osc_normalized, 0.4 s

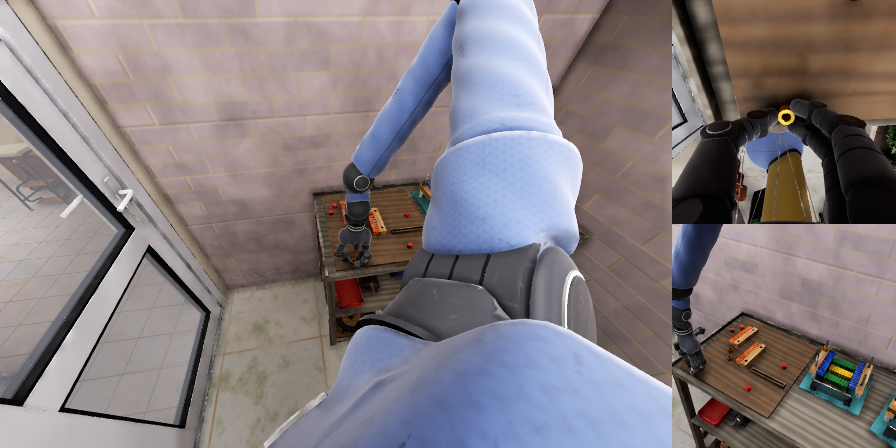R 421 -479 37, 0 0 -100, -70 -72 0, 12, tips 0 -18 177, 15 17 178, -15 16 179. Base. Head -46 44. Camera 111 -67 736, 49 -51 -70, -72 -69 0

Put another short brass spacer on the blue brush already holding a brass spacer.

[0.000, 0.000, 0.000, 0.000, 0.000, 0.000, 1.00, 0.000, 0.030, -0.015, 0.000, -0.021, -0.013, 0.000, -0.020, -0.012, 0.000, 0.000, 0.000, 0.000, 0.000]
